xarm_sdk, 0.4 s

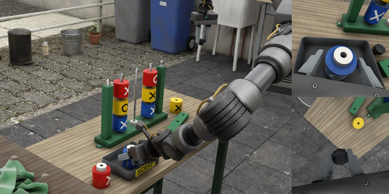R 445 -232 328, 0 0 -100, 75 66 0, 29. L 512 374 46, 72 -39 -57, -48 -88 0, 73. Base. Camera 56 1536 783, 31 -87 -38, -93 -36 6
right.set_servo_cartesian([444.6, -232.5, 328.3, 180.0, 0.0, 131.6])
right.set_gripper_position(226)
left.set_servo_cartesian([512.2, 373.5, 45.6, -179.9, -55.0, -29.0])
left.set_gripper_position(566)
base.move(0.0, 0.0, 0.0)

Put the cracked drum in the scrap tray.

right.set_servo_cartesian([444.7, -232.6, 328.4, 180.0, 0.0, 131.6])
right.set_gripper_position(141)
left.set_servo_cartesian([501.0, 378.7, 59.3, -179.8, -55.0, -29.3])
base.move(-0.1, 0.0, 0.0)
